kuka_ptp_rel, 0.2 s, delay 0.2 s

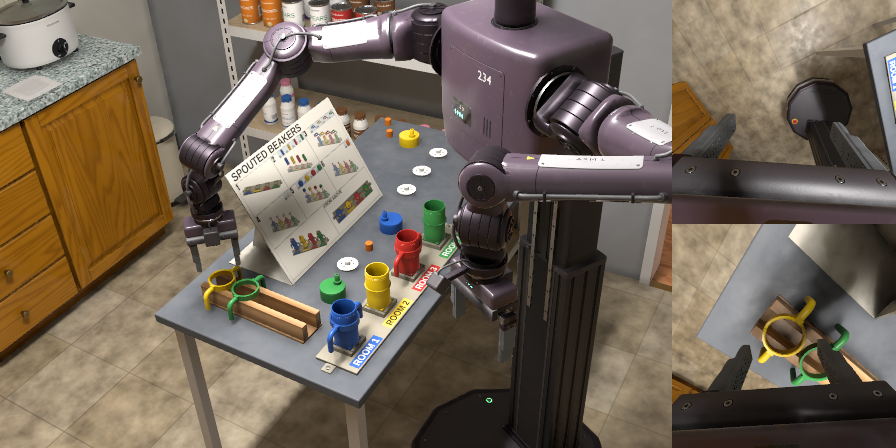R joints 87 36 -124 59 -57 16 -135, 575 -345 105, 0 0 -100, -96 29 0, 76. L joints 143 75 -141 133 -83 9 142, 341 311 299, 0 0 -100, 0 -100 0, 110. Torso joints 894. Base. Camera 915 1060 1183, -34 -74 -58, -88 46 -8

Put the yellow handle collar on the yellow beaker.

R: PTP_REL {A1 -1.48, A2 -0.88, A3 -0.18, A4 -1.75, A5 1.08, A6 0.33, A7 -0.16}
L: PTP_REL {A1 0.07, A2 0.08, A3 0.01, A4 0.11, A5 -0.07, A6 -0.02, A7 0.04}
